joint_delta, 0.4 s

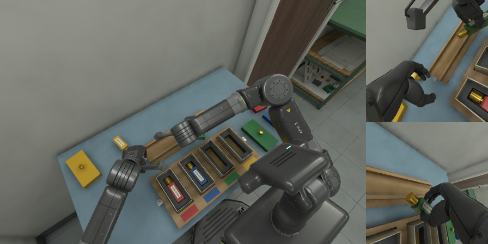R joints 138 3 -107 93 96 -105 111, 490 -24 906, -16 -22 -96, 81 -58 0, 27, tips 14 27 124, 24 69 125, 6 69 125, -10 43 56, -22 42 51. L joints 118 64 -80 119 87 -74 31, 499 217 917, 0 0 -100, -89 45 0, 43, tips 15 -18 124, 24 -76 125, 6 -76 125, -10 -40 66, -21 -39 60. Torso joints 125. Base. Camera 206 227 1586, 45 -31 -84, -58 -81 -1

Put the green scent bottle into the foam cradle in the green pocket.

R552479453510655483666485t502515496i499493498m500492498r500500500l501500500 L510450474456400445670501t500500500i500500500m500500500r500500499l500500500 B500500500
